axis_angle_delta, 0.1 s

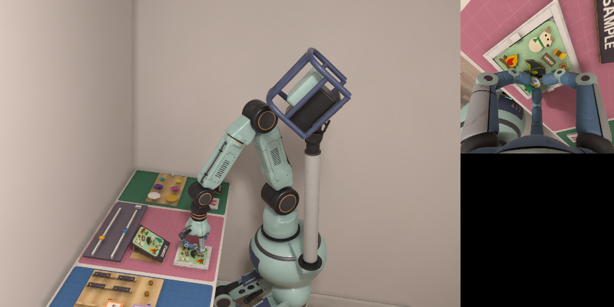R 299 84 29, -1 0 -100, 23 -97 0, 21, tips 0 -19 133, 15 9 132, -16 9 133. Base. Camera 495 1226 1004, -22 -88 -43, -98 19 11

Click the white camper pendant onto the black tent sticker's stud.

position: 0.1 -0.1 -0.4; rotation: 0.93 -0.36 -0.02 0.1; gripper: 0.6; thumb: 0.0 0.3 -0.1; index: -0.2 -0.2 -0.1; middle: 0.3 -0.2 -0.2
base: 0.0 0.0 0.0
